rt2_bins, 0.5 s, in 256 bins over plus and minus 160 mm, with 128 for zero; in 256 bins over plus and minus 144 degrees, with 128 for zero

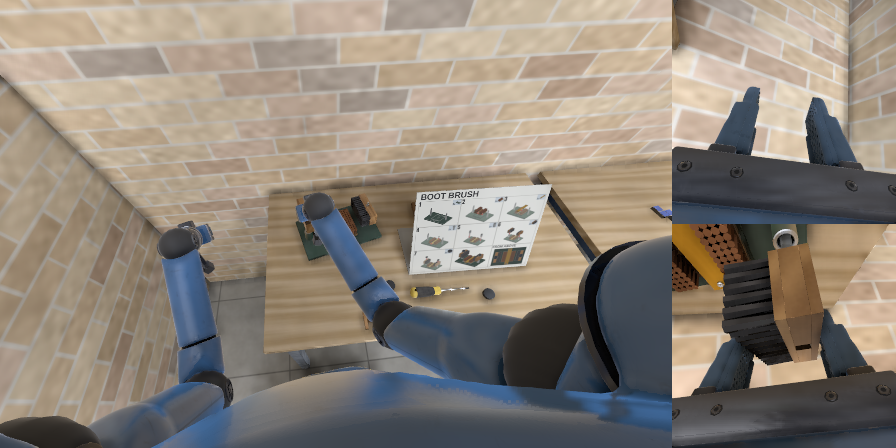R 636 -29 168, 58 9 -81, -16 99 0, 59. L 603 311 181, 63 15 -76, -24 97 -1, 46. Base. Head -11 56. Camera 101 -13 879, 55 -11 -83, -19 -98 0

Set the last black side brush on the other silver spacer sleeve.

0 128 128 115 128 128 128 121 128 128 128 128 128 128 131 128 128 128 128 128
